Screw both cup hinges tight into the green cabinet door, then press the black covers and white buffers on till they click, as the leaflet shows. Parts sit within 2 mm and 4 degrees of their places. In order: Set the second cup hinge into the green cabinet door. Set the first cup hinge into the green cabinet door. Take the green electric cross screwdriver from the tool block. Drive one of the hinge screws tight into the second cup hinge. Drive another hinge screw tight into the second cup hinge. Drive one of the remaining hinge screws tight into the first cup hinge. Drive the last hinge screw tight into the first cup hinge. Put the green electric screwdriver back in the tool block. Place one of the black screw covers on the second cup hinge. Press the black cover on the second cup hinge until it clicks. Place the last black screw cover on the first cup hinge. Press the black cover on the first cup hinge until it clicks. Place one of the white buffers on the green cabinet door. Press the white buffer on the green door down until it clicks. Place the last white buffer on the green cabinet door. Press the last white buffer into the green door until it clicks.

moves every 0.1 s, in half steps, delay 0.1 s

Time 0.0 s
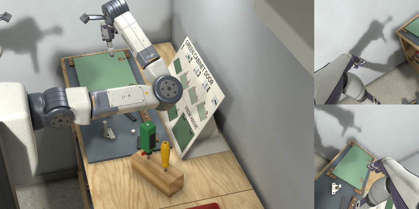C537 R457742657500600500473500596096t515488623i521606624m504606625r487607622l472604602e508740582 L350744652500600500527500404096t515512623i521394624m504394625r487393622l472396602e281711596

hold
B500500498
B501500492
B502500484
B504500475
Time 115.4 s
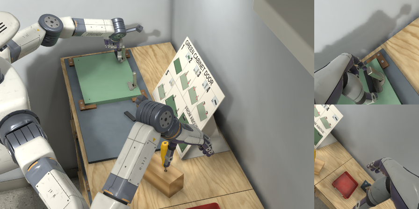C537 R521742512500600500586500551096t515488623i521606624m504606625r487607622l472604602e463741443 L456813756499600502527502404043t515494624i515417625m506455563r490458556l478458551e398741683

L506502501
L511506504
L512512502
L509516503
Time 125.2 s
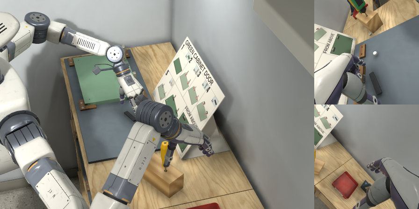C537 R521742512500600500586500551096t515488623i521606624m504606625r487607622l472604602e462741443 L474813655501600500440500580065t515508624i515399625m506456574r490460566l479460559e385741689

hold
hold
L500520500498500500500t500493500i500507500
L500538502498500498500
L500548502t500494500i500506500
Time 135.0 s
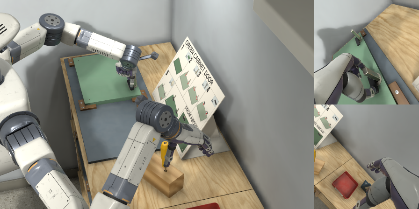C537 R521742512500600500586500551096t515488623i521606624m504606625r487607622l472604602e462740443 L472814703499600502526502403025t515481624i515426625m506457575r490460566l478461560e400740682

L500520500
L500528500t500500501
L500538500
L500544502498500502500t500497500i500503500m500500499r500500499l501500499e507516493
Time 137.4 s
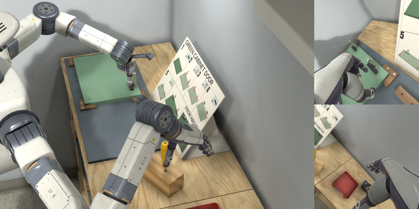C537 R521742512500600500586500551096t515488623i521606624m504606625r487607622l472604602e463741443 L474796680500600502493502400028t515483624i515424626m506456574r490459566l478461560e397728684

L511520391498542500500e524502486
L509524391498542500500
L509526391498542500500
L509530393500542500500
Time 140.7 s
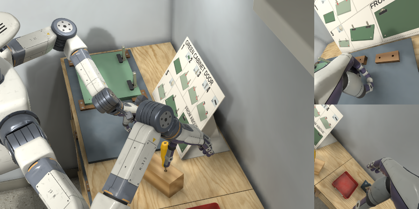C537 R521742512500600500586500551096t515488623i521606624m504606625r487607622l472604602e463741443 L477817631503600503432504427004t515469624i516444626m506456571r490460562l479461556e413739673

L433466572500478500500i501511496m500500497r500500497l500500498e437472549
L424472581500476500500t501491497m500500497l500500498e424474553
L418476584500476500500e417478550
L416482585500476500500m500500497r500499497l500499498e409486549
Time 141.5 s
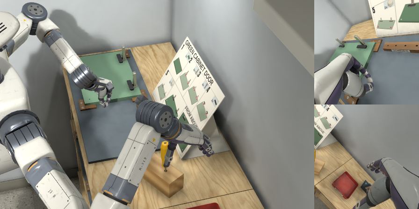C537 R521742512500600500586500551096t515488623i521606624m504606625r487607622l472604602e463741443 L447808663502600504458504409004t515469624i516444626m507456564r490459557l478459552e379732692

L422502582500478500500e400496518
L429508572500480500500r499499499l500499500
L445516558500484500500
L462522539502488502500
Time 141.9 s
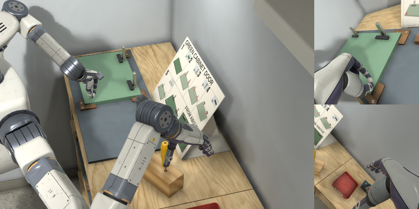C537 R521741512500600500586500551096t515488623i521606624m504606625r487607622l472604602e463741443 L434809676502600504470504405005t515469624i516444626m507455563r490458556l478458551e364731694

L479520522502492502500
hold
L498504502500498500500
L500500500
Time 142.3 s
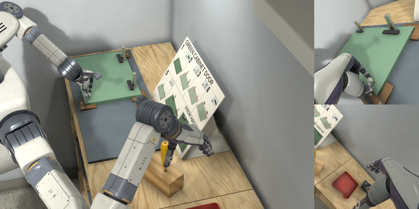C537 R521742512500600500586500551096t515488623i521606624m504606625r487607622l472604602e463741443 L431812680501600505475505403005t515469624i516444626m507455563r489458556l478458551e359733695

hold
L502500500
L502506498
L502512498
L502516498
L502518498
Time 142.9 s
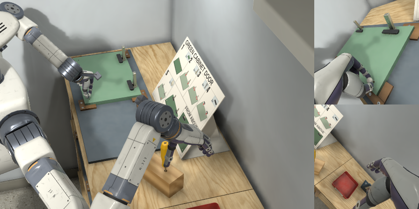C537 R521742512500600500586500551096t515488623i521606624m504606625r487607622l472604602e463741443 L431813680501600505475505403005t515469624i516444626m507455563r489458556l478458551e359734695

L502516498
L500514500
hold
L498506500
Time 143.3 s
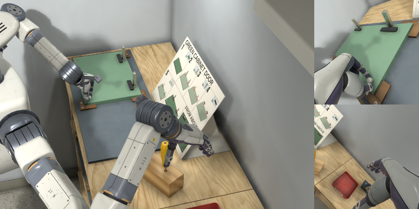C537 R521742512500600500586500551096t515488623i521606624m504606625r487607622l472604602e463741443 L431816680501600505475505403005t515469624i516445626m507455563r489458556l478458551e360735694

hold
hold
hold
L500500500
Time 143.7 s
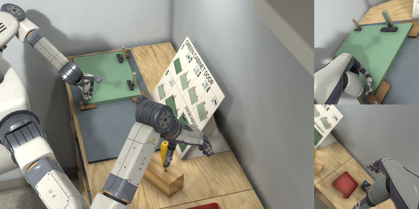C537 R521742512500600500586500551096t515488623i521606624m504606625r487607622l472604602e463741443 L431816680501600505475505403004t515469624i516445626m507455563r489458556l478458551e360735694

L498494500
L498494502
L499496504
L501502504
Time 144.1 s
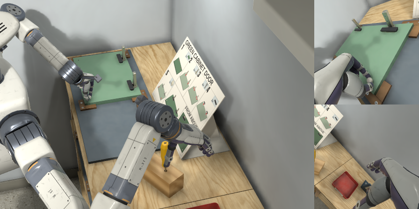C537 R521742512500600500586500551096t515488623i521606624m504606625r487607622l472604602e463741443 L431815680501600505475505403005t515469624i516444626m507455563r489458556l478458551e360735695

L500506502
L500508500
L500508500
hold
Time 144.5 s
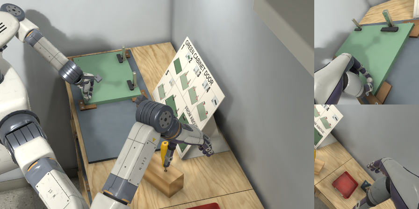C537 R521742512500600500586500551096t515488623i521606624m504606625r487607622l472604602e463741443 L431816680501600505475505403005t515469624i516444626m507455563r489458556l478458551e360735694

hold
hold
hold
Lt501492498i501507498
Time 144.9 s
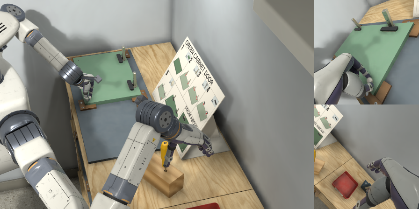C537 R521742512500600500586500551096t515488623i521606624m504606625r487607622l472604602e463741443 L431817680501600505475505403005t515469624i516445626m507455563r489458556l478458551e360735694

Lt500497499i500502499
L500500500t500501500i500499500
Lt500504500i500497500
Lt500506500i499496500
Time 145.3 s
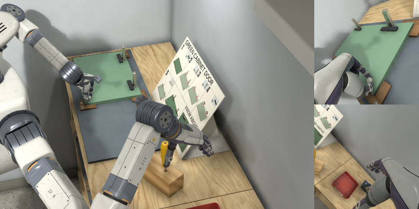C537 R521742512500600500586500551096t515488623i521606624m504606625r487607622l472604602e463741443 L431817680501600505475505403006t515470624i516443626m507455563r489458556l478458551e360735694

Lt500509500i499488499m500502503r500500503l501502503
Lt500508500i499490499m500501503r500501504l500501503
Lt500507500i499494500m500501507r500502507l500501504
Li500499500m500500504r500500504l500501502
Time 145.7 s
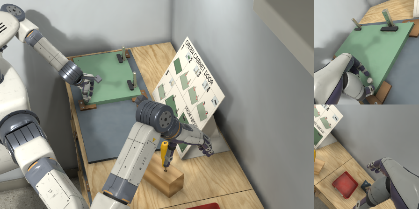C537 R521742512500600500586500551096t515488623i521606624m504606625r487607622l472604602e463741443 L431817680501600505475505403017t515477624i515434625m507456565r490458558l478459553e360735694

L500500500r500500504l501502504
L500496500m500500502r500500502
L500486500t501500500r500500502l501501503e500490500
L500474502t501496500m500500502r500500502e494484501
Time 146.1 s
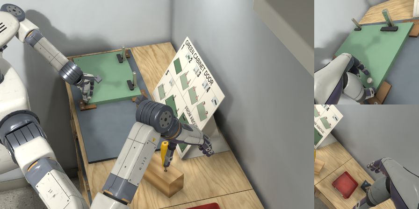C537 R521742512500600500586500551096t515488623i521606624m504606625r487607622l472604602e463741443 L431816680501600505475505403022t515481624i515433625m507457570r490459564l478461558e360735695

L505478515t500493500m500500502l501500501e492488499
L509490529m500500502r500501501e488492502
L506508527m499500502
L504516513m499500502
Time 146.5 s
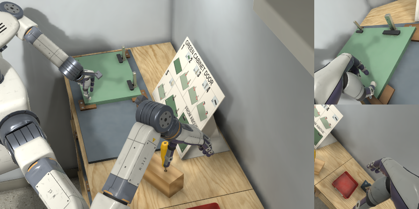C537 R521742512500600500586500551096t515488623i521606624m504606625r487607622l472604602e463741443 L432813684501600505475505403015t515475624i515433625m507457572r490459566l479461559e358733695

L500520502
L498522498
L498528500t501499501
L498532502
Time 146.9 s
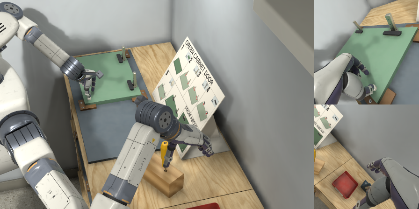C537 R521742511500600500586500551096t515488623i521606624m504606625r487607622l472604602e463741443 L432814684501600505475505403013t514473624i515432625m506457574r490460566l479461559e359734695

L497536505
L497540507
Lt504503502
L495540507t504504502
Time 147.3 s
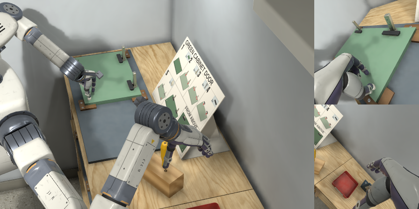C537 R520741511500600500586500551096t515488623i521606624m504606625r487607622l472604602e463741443 L433814683502600504474504403011t513471623i515432625m506457574r490460566l479461559e359734695

Lt505504502
Lt506505502
hold
L495528507t507515502i500493500
L495508507t507517502
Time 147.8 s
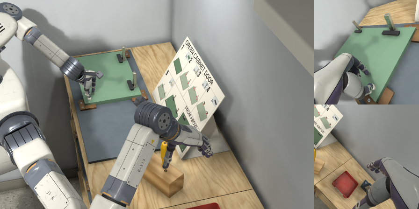C537 R520742511500600500586500551096t515488623i521606624m504606625r487607622l472604602e463741443 L433814683502600503474504403011t513471623i515432625m506457574r490460566l479461559e359734695

L500488502502502502500t507518502
L507474491502508498500t506518502e494486503
L521462468501520492500t499503500e498482498
L539466441496538488500t496495499e502488500
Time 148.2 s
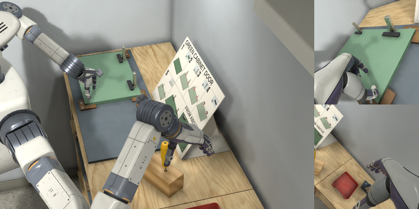C537 R521741512500600500586500551096t515488623i521606624m504606625r487607622l472604602e463741443 L433812683502600503471504404033t520489625i515426625m506457574r490460566l479461559e357733695

L559478415492552485500t495492499e516492499
L575486401489564482500
L582494391485568482500
L585498387483570483500e542506497
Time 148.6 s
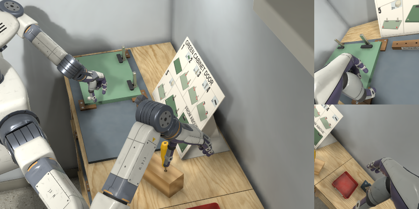C537 R521741512500600500586500551096t515488623i521606624m504606625r487607622l472604602e463741443 L445807667512599496441504420026t515482625i515425625m506457574r490460566l479461559e360731694

L587498385479572485500e552498496
L587502387480572487500e563500492
L587504389478570489500e573496488
L587508389476570492500e590492479
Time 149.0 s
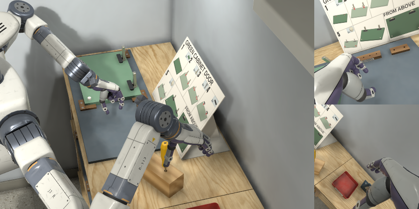C537 R521741512500600500586500551096t515488623i521606624m504606625r487607622l472604602e463741443 L461807644514596477411502455026t515482625i515425625m506457574r490460566l479461559e370731693

L582510395477564494500e604472469
L572510409479556497500e611460458
L560508423482548499500e616432441
L554508432484540501500
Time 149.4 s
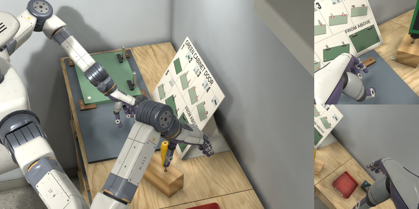C537 R521742512500600500586500551096t515488623i521606624m504606625r487607622l472604602e463741443 L476809622501591459400500498026t515482625i515425625m506457574r490460566l479461559e395724685

L545506452488530500500
L536502470494520499500e592424406
L529500477496518499500e549478450
L522504474494518501500e529514477
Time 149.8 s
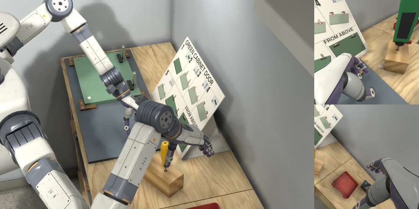C537 R521742511500600500586500551096t515488623i521606624m504606625r487607622l472604602e463741443 L484810614494588454401501515026t515482625i515425625m506457574r490460566l479461559e414708667

L522506474492518501500e530516475
L524508472494516501500e530516473
L527508467494518501500e532518471
L537512453492526503500e546532456
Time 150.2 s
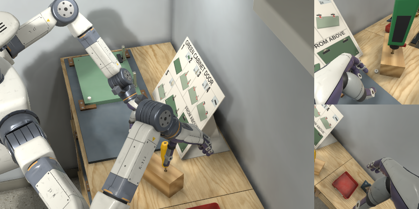C537 R521741512500600500586500551096t515488623i521606624m504606625r487607622l472604602e463741443 L487811610488587451403501525026t515482625i515425625m506457574r490460566l479461559e418711664

L547518442489536506500e559554440
L542524445489536506500e553562443
L530526461491526506500e538562459
L515518479494514503500e519542481
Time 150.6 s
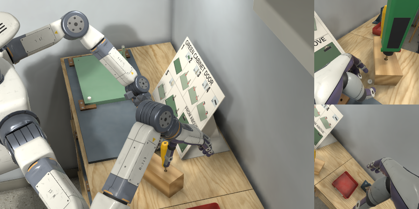C537 R521742512500600500586500551096t515488623i521606624m504606625r487607622l472604602e463741443 L494814600474583450411500545026t515482625i515425625m506457574r490460566l479461559e428719653

L505508493498506500500e505520495
hold
hold
hold
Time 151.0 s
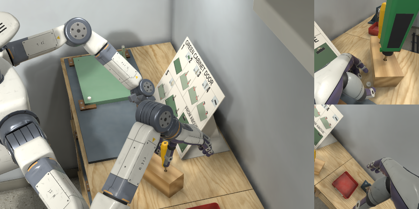C537 R521741512500600500586500551096t515488623i521606624m504606625r487607622l472604602e463741443 L495816598471582450413500549026t515482625i515425625m506457574r490460566l479461559e430724651

hold
L500520500497500494500t500496500i500504500
L498540500495500493500e490554524
L498550500495500493500t500496500i500505500e488564526
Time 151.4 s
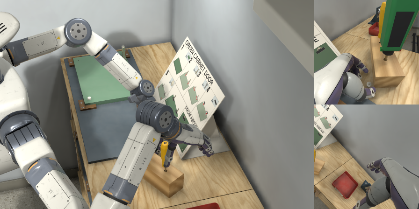C537 R521742512500600500586500551096t515488623i521606624m504606625r487607622l472604602e463741443 L495819598474582449413503550022t515479625i516428625m506457574r490460566l479461559e429729653

L500540502t500495500i500505500e489554518
L502524500t500495500e495532507
Lt500495500i500505500e496510503
Lt498495500i499505500
